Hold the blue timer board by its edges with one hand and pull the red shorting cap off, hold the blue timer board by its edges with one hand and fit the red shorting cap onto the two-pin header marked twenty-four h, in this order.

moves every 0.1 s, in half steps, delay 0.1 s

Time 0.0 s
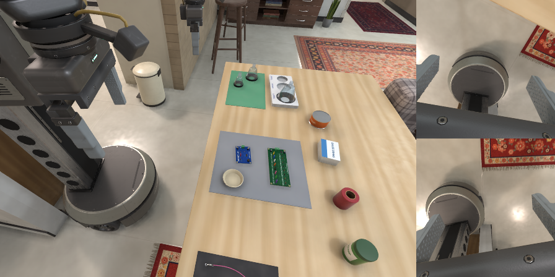C549 R460559308500600500502500400110e401481286 L490578425500600500502500400110e444501467

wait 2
R499502496501500498500
R501508487503498495500
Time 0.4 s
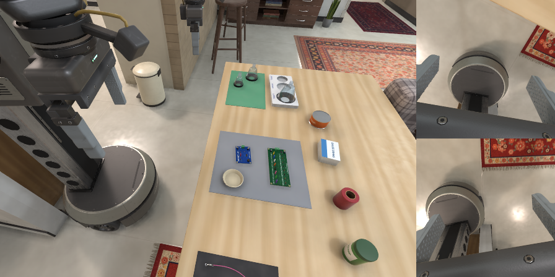C549 R460559308501600501502500400110e400481286 L491578425500600500502500400110e444501467

R500514477504498493500
R501520471504496491500e482530455
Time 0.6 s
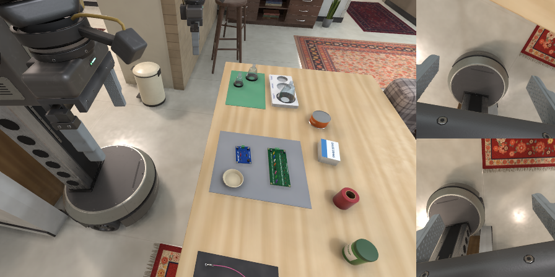C549 R460560306503600502502502400110e399483283 L490578425500600500502500400110e444501467

R499524465505496486500e477542444
R500532461506496484500e470554434
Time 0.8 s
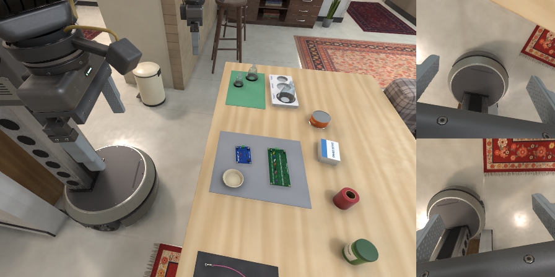C549 R460563303507600503504503400110e397487278 L490578425500600500502500400110e444501467

R501538456507496481500e463566429
R501544456509494479500e457578424
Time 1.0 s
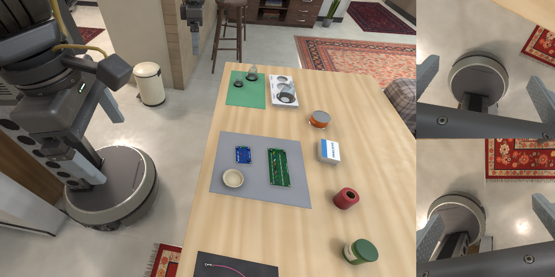C549 R460566299513599506506505400110e394493271 L490578425500600500502500400110e444501467

R501550458508494475500e453590424
R500554463509496473500e451600426
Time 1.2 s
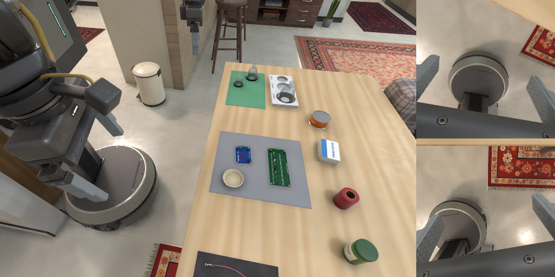C549 R461572293523597510509508401110e389501263 L490578425500600500502500400110e444501467

R501558467509498471500e451612432
R503558472509498471500e451622439
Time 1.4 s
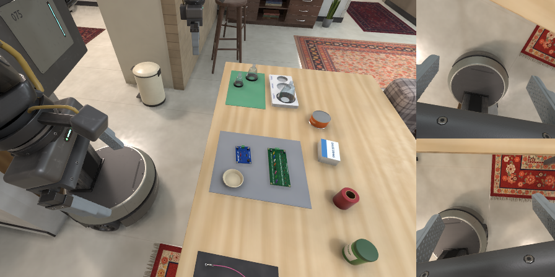C549 R461578290532594514510511401110e385512256 L490578425500600500502500400110e444501467

R505560480506498469500e453630448
R507558486506500469500
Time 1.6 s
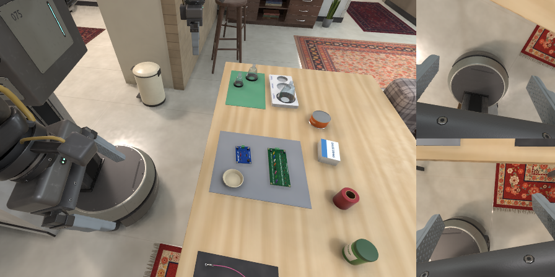C549 R461582289539591516512512401110e380524251 L490578425500600500502500400110e444501467

R507556494506502469500
R508550500506502469500
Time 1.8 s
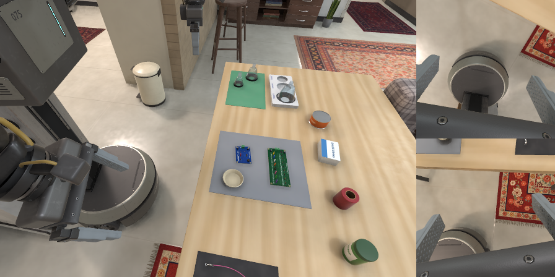C549 R462588288548586518513513402110e376537248 L490578425500600500502500400110e444501467

R508546506504504470500
R508540508505506472500
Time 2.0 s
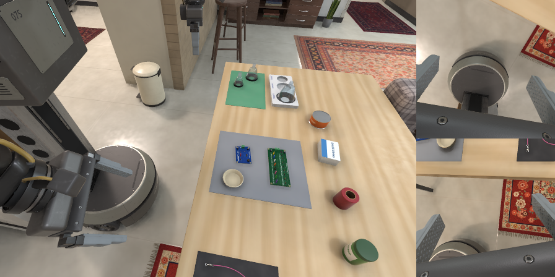C549 R463593288557580519513513402110e372551247 L490578425500600500502500400110e444501467

R509534512504506476500
R507530513505506478500e481602515
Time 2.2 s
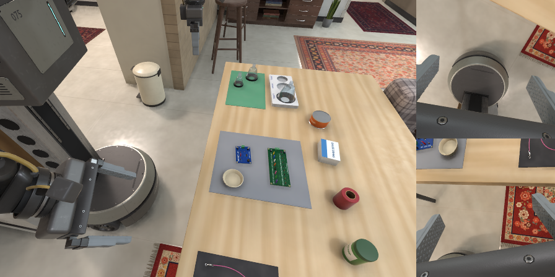C549 R464596289564575519512514402110e370562247 L490578425500600500502500400110e444501467

R506524513503506481500e484592519
R506520513502506485500e488584518
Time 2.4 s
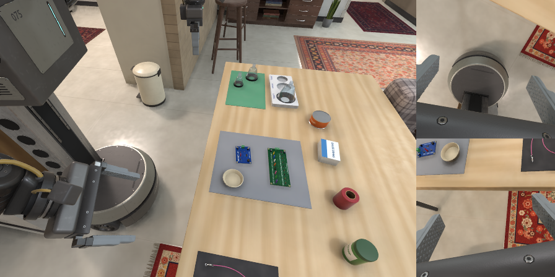C549 R464599290569570518511514402110e368571249 L490578425500600500502500400110e444501466

R505512511503504487500e493562519
R505510509502504491500e495546514
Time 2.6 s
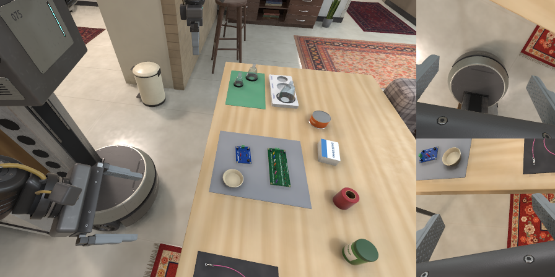C549 R465600291572567518510515402110e367578251 L490578425500600500502500400110e444501466

R502506506
R501502504499502498500
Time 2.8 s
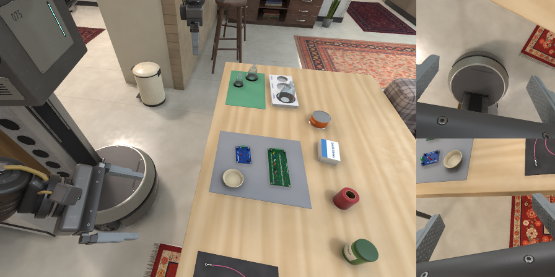C549 R465601292574565517510515402110e367581252 L490578425500600500502500400110e444501466

hold
hold
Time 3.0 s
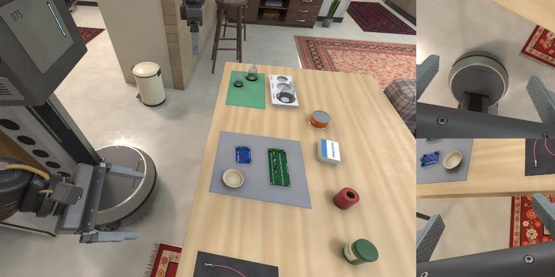C549 R465601292574565517509515402110e367581252 L490578425500600500502500400110e444501466

hold
R508502508 L502500499499504498489
R517506518 L503500497497508497479
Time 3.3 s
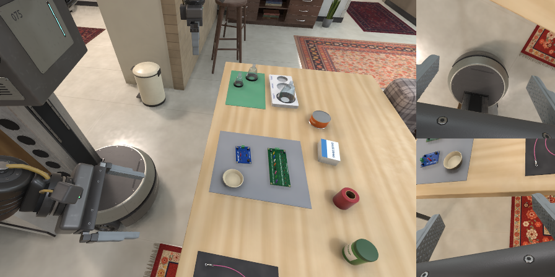C549 R466601293574565517509515402110e367581252 L490578425500600500501500400110e444501467

R529508530499502502500 L509502494495512495500
R533510537497502503500 L511502493495516495500
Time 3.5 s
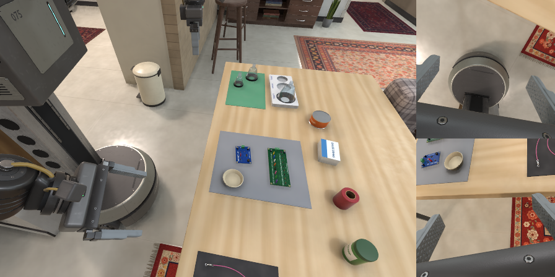C549 R467602294574565517509515402110e371577251 L491578424501600499498499400095e444501468

R535512538495504503500 L512504491494518493489
R538516542497504505500e580508514 L512502491494520493500
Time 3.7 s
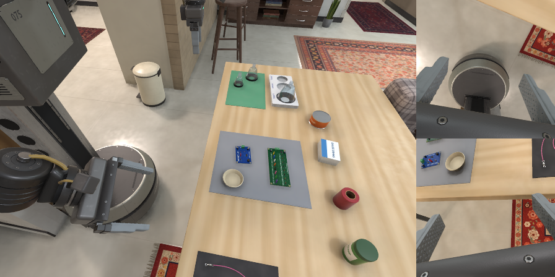C549 R471603298573566515508513401110e376572250 L492578424503600497492497400082e444501468

R543514544497504505500 L511502489492520492500
R546514550497502505500 L513502488494520491500
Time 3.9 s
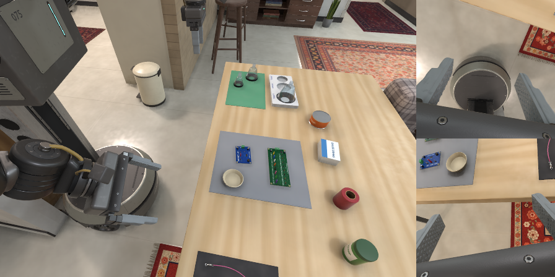C549 R474605302572568513506513401110e385576253 L493579422505600495486495401078e444501470

R552518556495504505500e608528542 L515504486491524490489
R564522570495504505500e619510551 L519504485491530488500
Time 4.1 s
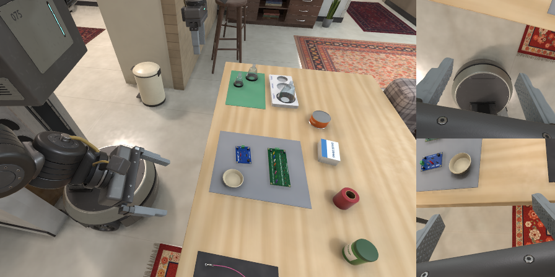C549 R479606307572569512505511401110e395580257 L494579421508599492479494402071e444502471

R573524580493506506500e630494561 L520504482490534484490
R578524583493506506500e628482567 L522504482491536482500
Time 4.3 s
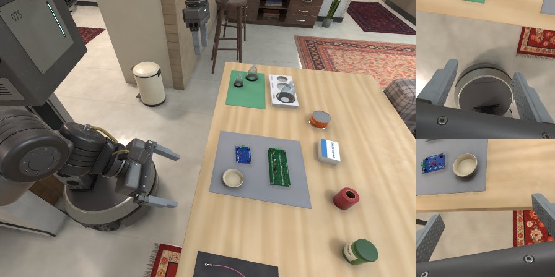C549 R488609316570571508502509400110e408580263 L497579419512598487465492407057e445502473

R576526583494506508500e621472573 L522504480491536482489
R576526583494506508500e612470578 L522504480491536482500
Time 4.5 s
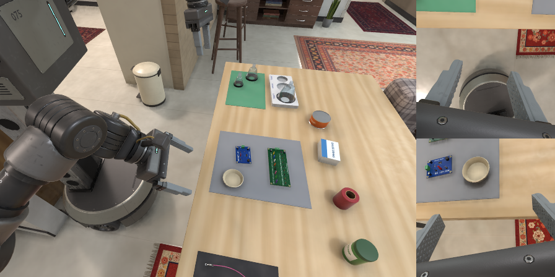C549 R493611322569572506501508400110e420577270 L499580418515597483456491411050e445503475

R576526583494506508500e602466580 L522504480493534481490
R576528583494506508500e595458584 L522504480492534479500
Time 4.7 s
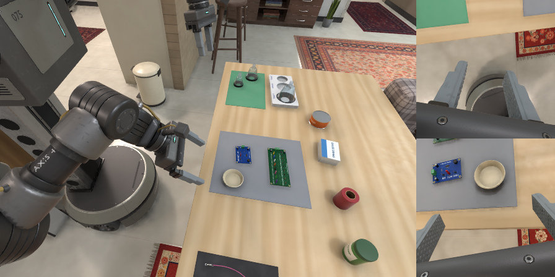C549 R503614332567575502498505400110e430574278 L501580415520595477443493418035e445503477

R571526578493506506500e584454583 L520504480494532479489
R564522570495504505500e569456581 L518502483495528481500
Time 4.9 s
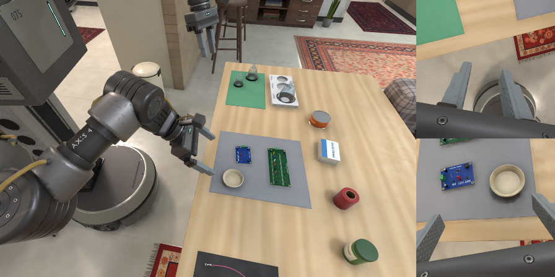C549 R508616338565576500496503400110e439569286 L503581413523594474435494424029e445504478

R550518555497504505500e551468567 L515502486496522485490
R535514538499502504500e533480547 L510500491497516488500
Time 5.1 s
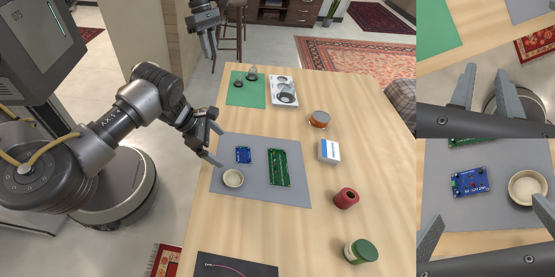C549 R516619346564577497494501400110e444566293 L505581412526592470427498431014e446505479

R518510522499502502500e519498532 L505500495498510494500
R507504511e507502513
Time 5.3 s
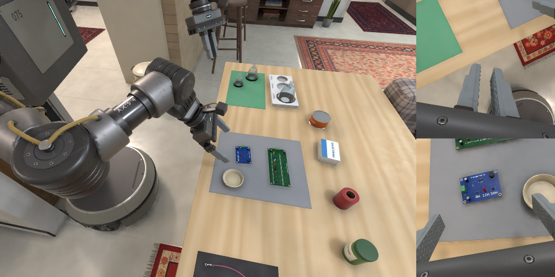C549 R518620348563578496494500400110e447565297 L506581411528591468425500434014e446505480

hold
L500500500
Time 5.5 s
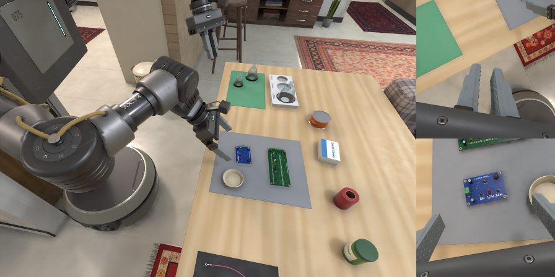C549 R518620349563578496493500400110e447565297 L506581411527591468424500435014e446505480

hold
R500500500
R504504499500500494500
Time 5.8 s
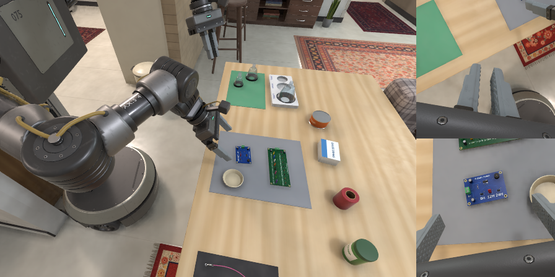C549 R518620349563578496493500400110e447565297 L506581411527591468424500435014e446505480

R510508499498500486493
R516518498498500476500
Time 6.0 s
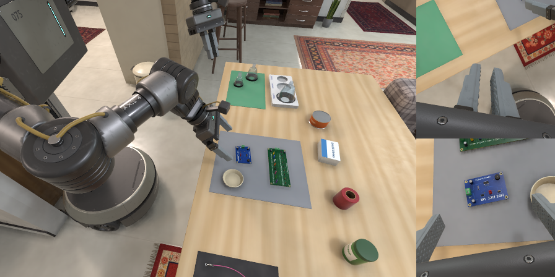C549 R519621349567574495493500400110e446567296 L506581411527591468424500435014e446505480

R525524500497498466486
R524530498498500461500
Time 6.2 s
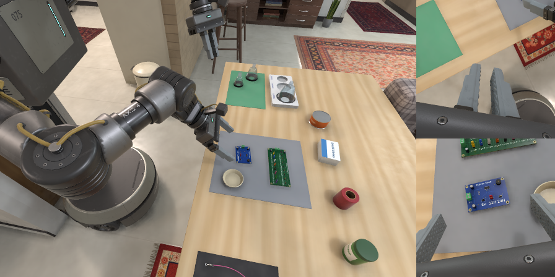C549 R521623349573568495494500400096e444571294 L506581411527591468424500435014e446505480

R524526498498500461500
R522524498498500463494e482510478
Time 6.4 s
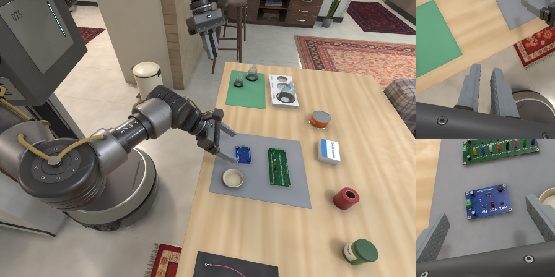C549 R524626349581558494493500400096e441575291 L506581411527591468424500435014e446505480

R522524498498500468500e498492492
R518522497499500473494e505490503
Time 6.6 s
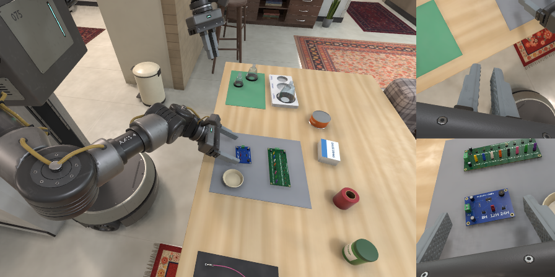C549 R527629348588547494493500400084e440574290 L506581411527591468424500435014e446505480

R516520498500498484500
R512516497500498492500
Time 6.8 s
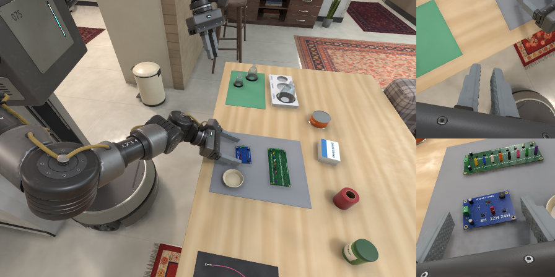C549 R528631348590543494493500400084e441574291 L506581411527591468424500435014e446505480

R508510500
R504506499
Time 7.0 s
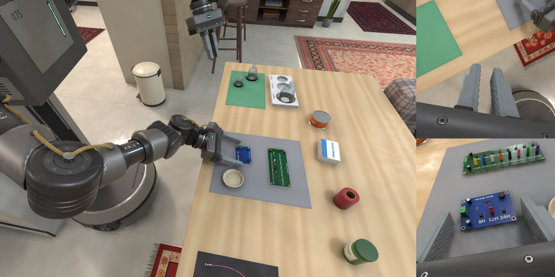C549 R529632348590543494494500400084e441574292 L506581411527591468424500435014e446505480

hold
hold
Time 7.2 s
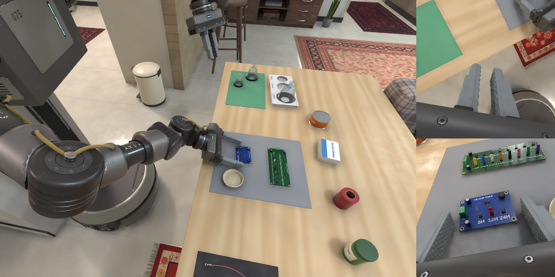C549 R529632348590543494494500400084e441574292 L506581411527591468424500435014e446505480

hold
R498500501500500500460
R498500501500500500460
R500500500500500500460
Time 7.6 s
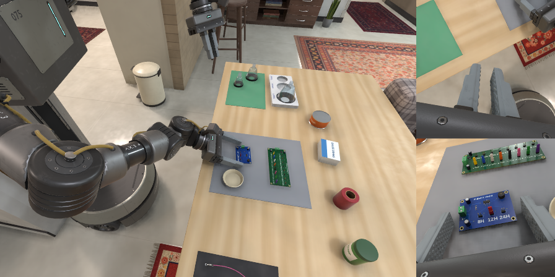C549 R529632348590543494494500400084e441574292 L506581411527591468424500435014e446505480

R500500500500500500460
R500500500500500500490
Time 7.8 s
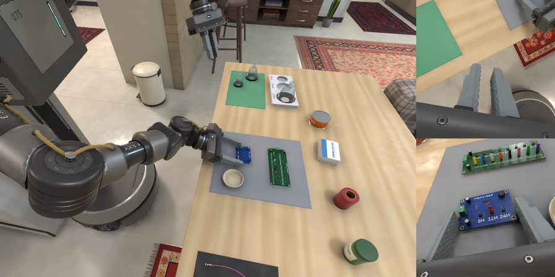C549 R529632348590543494494500400069e441574292 L506581411527591468424500435014e446505480

R501500502500500500490
R501500502500500500490
hold
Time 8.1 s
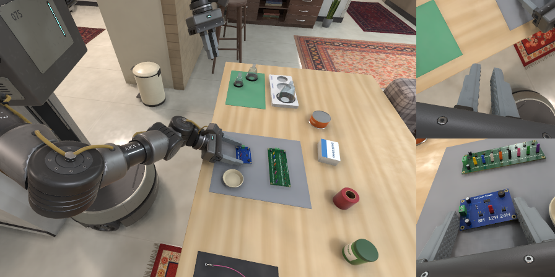C549 R529632348590542494494500400069e441575292 L506581411527591468424500435014e446505480

hold
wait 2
R500492500
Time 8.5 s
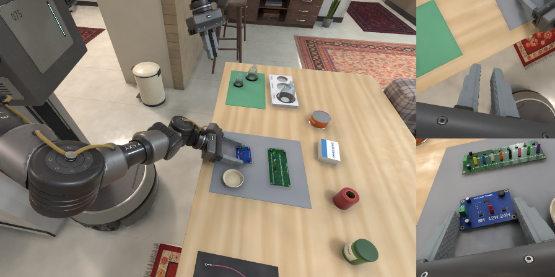C549 R529632348590542494494500400069e441575292 L506581411527591468424500435014e446505480

R498482501
R498466507500498500500
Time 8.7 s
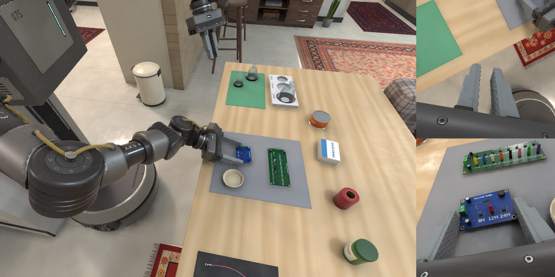C549 R529630348590543495494500400069e441574292 L506581411527591468424500435014e446505480

R496454518500492500500
R491446537500484500500e501472489
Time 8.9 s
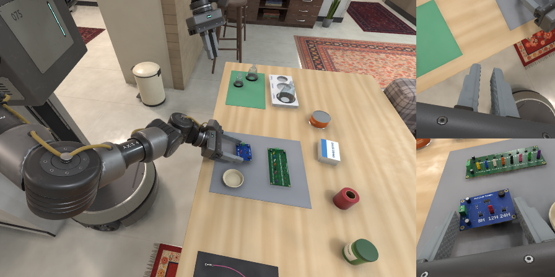C549 R528625350590543497497500400069e441573291 L506581411527591468424500435014e446505480

R485442560500474500500e504468493
R478444582500464500500e508466498
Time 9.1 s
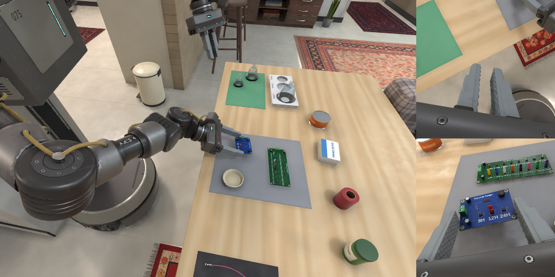C549 R527621355590542503504500400069e441570290 L506581411527591468424500435014e446505480

R476448595500456500500e508468500 L500500500
R472448605500452500500e512464507 L503504495
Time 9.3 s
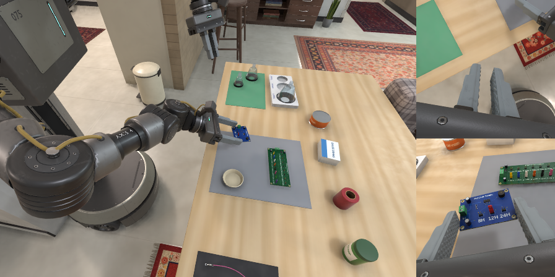C549 R524615366588542519522500402069e442567290 L506581411527591468424500435014e446505480

R471450607500452500500e513468511 L506510490
R470450605500452500500e514470515 L511520480
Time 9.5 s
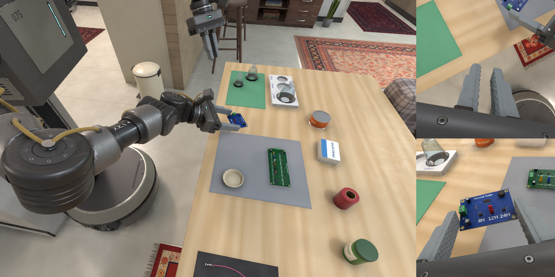C549 R522611374586542530533500406069e443563291 L506582410527591468424500435014e446506479

R470452605500452500500e515472519 L519530470
R471454595500456500500e516472523 L524538458
